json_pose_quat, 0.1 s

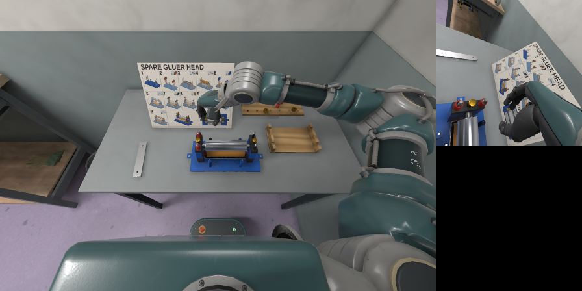R 470 29 192, 2 2 -100, 63 78 3, 31, tips 15 24 125, 24 70 125, 6 70 126, -10 40 66, -21 39 60. Base. Head 0 60. Camera 120 -2 602, 50 0 -86, 0 -100 0
{"arm": {"position": [0.470, 0.029, 0.192], "rotation": [0.007, 0.332, 0.943, 0.016], "gripper": 0.031, "thumb": [0.015, 0.024, 0.125], "index": [0.024, 0.070, 0.125], "middle": [0.006, 0.070, 0.126], "ring": [-0.010, 0.040, 0.066], "little": [-0.021, 0.039, 0.060]}, "base": [0.000, 0.000, 0.000], "head": [-0.001, 1.040]}

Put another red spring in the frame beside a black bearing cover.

{"arm": {"position": [0.500, -0.017, 0.184], "rotation": [0.005, 0.381, 0.924, 0.010]}}
